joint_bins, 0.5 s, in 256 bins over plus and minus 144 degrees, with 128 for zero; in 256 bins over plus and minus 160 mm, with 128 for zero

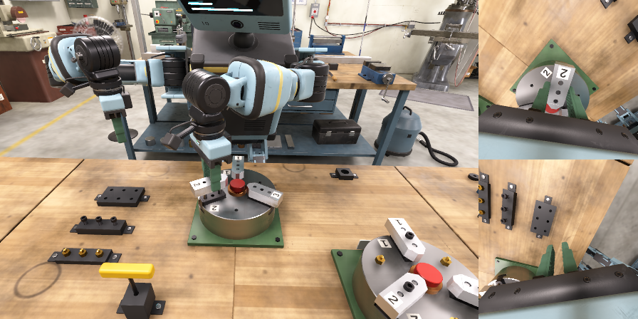R joints 131 71 -80 119 104 -106 -66, 411 -345 171, 0 0 -100, -89 -45 0, 16. L joints 129 -12 -89 46 -83 96 -4, 566 -95 133, 0 1 -100, -89 -45 0, 32. Torso joints 377. Base. Camera 1016 -58 480, -84 5 -54, 5 100 2

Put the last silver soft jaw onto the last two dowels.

128 128 128 128 128 128 128 36 127 128 128 129 128 127 128 0 128 128 128 128
